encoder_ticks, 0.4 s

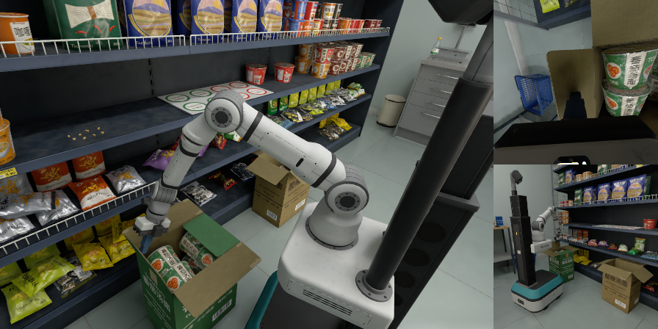R joints -15 57 96 64 25 -26, 626 244 552, 13 44 -89, -27 -85 -45, 0. Torso joints 310. Base. Camera 70 710 1330, 33 -79 -52, -90 -43 8
1874,2701,3139,2775,2338,1756,0,310,0,0,2048

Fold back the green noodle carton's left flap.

1780,2816,2941,2334,2355,2270,0,310,0,0,2048
